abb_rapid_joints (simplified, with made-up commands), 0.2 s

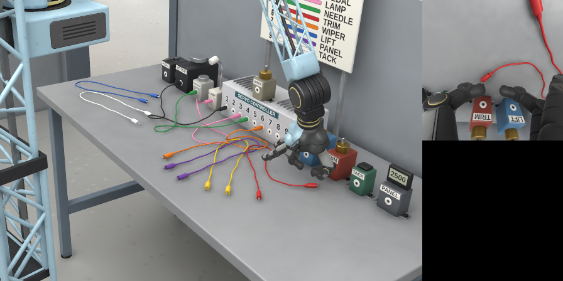R joints 15 79 -30 93 -82 -39 -25, 650 -373 54, 27 8 -96, -6 100 7, 26, tips 0 -26 158, 30 123 159, 0 23 160, -30 125 157. Torso joints 805. Camera -596 -1159 866, 65 61 -45, 70 -72 4
MoveAbsJ [14.6,78.6,-30.1,92.6,-82.4,-39.1,-24.6], v10, fine, tool0;
g_MoveTo 25.8;
Set_thumb [0.0,-26.0,158.0];
Set_index [30.3,122.8,158.7];
Set_middle [0.0,23.2,159.9];
Set_ring [-30.3,124.8,156.8];
Set_torso [805.0];

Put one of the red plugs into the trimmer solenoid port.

MoveAbsJ [14.8,78.5,-30.8,91.8,-85.6,-41.0,-25.4], v30, fine, tool0;
g_MoveTo 23.5;
Set_thumb [0.0,-24.7,157.9];
Set_index [30.3,126.5,155.0];
Set_middle [0.0,21.9,159.9];
Set_ring [-30.3,124.3,156.5];
